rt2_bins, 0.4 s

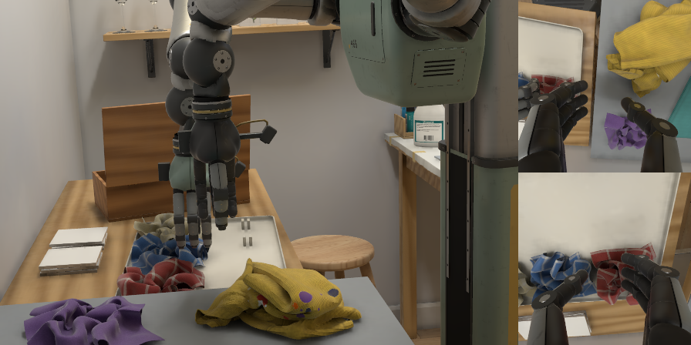R 483 56 90, 1 0 -100, 17 98 0, 50, tips 0 -34 145, 23 33 147, 0 33 146, -23 33 147. L 470 264 180, -1 1 -100, 9 100 1, 49, tips 0 34 144, 23 -33 147, 0 -33 147, -23 -33 147. Base. Camera 666 1471 511, -21 -95 -22, -97 22 -5

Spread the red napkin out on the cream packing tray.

0 128 129 111 130 128 128 155 128 128 128 128 128 128 128 128 128 128 128 128 128 128 128 128 128 128 155 128 128 128 128 128 128 128 128 128 128 128 128 128 128 128
